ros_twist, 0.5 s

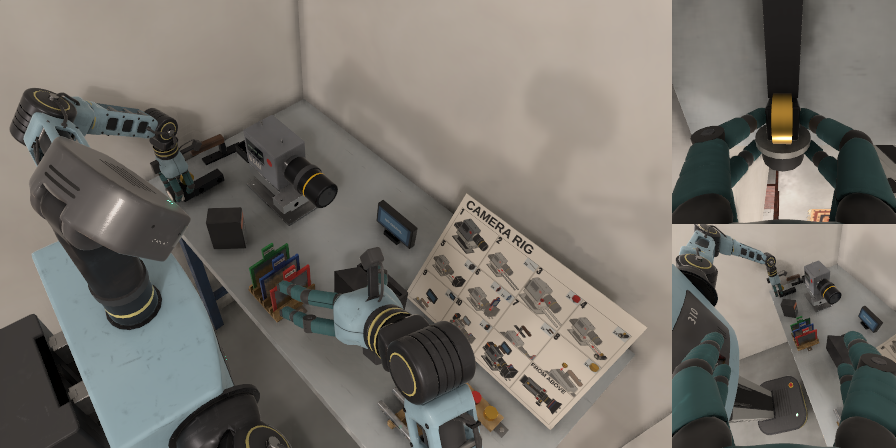R 282 -105 494, 4 84 -54, 96 -18 -21, 112, tips 19 -66 131, 19 66 131, -19 66 131, -19 -66 131. L 274 611 57, -1 -1 -100, 9 -100 1, 23, tips 19 18 130, 19 -21 131, -19 -28 131, -19 27 130. Base. Camera 69 -417 1113, 36 51 -78, 82 -57 0

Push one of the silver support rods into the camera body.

right_twist: {linear: {x: 0.000, y: 0.000, z: 0.000}, angular: {x: 0.00, y: 0.00, z: 0.00}}
right_gripper: {position: 0.112}
right_thumb: {thumb_x: 0.000, thumb_y: 0.000, thumb_z: 0.000}
right_index: {index_x: 0.000, index_y: 0.000, index_z: 0.000}
right_middle: {middle_x: 0.000, middle_y: 0.000, middle_z: 0.000}
right_ring: {ring_x: 0.000, ring_y: 0.000, ring_z: 0.000}
left_twist: {linear: {x: 0.001, y: -0.002, z: -0.016}, angular: {x: 0.02, y: 0.01, z: -0.02}}
left_gripper: {position: 0.008}
left_thumb: {thumb_x: 0.000, thumb_y: 0.000, thumb_z: 0.000}
left_index: {index_x: 0.000, index_y: 0.000, index_z: 0.000}
left_middle: {middle_x: 0.000, middle_y: 0.000, middle_z: 0.000}
left_ring: {ring_x: 0.000, ring_y: 0.000, ring_z: 0.000}
cmd_vel: {linear: {x: 0.000, y: 0.000}, angular: {z: 0.000}}
